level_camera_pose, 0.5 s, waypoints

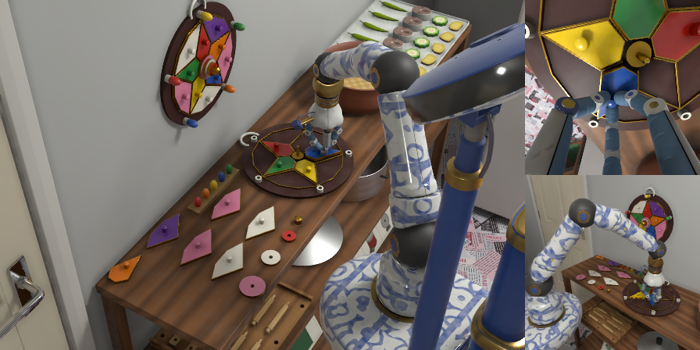R 160 1296 1510, 0 100 0, -7 0 100, 7, tips 0 -12 146, 9 6 146, -11 6 146. Base. Camera 2179, 0 68 73, 100 0 0
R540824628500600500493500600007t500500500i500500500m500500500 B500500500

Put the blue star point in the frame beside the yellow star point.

R540826628500600500493500600000t500501499i499499499m501499499
